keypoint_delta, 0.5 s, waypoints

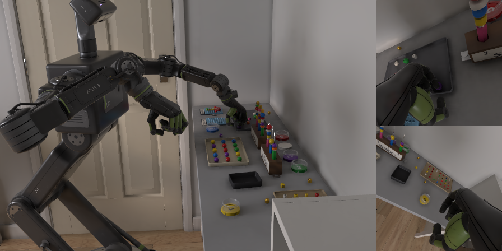R -72 421 1095, 0 100 1, 100 0 -9, 13, tips 17 27 106, 18 67 107, 7 44 74, -10 40 66, -21 39 60. L 188 649 1779, -16 98 -8, -88 -18 -43, 10, tips 17 -29 106, 18 -65 107, 6 -43 74, -10 -40 66, -21 -39 59. Base. Camera 660, -1 34 94, 100 4 0

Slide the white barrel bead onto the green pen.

R500500500495500500504500499t500499500i500500500m500500500r500501500l500500500 L499505500496500499504502503t500500500i499498501m500499500r500500499l500500500 B500500500
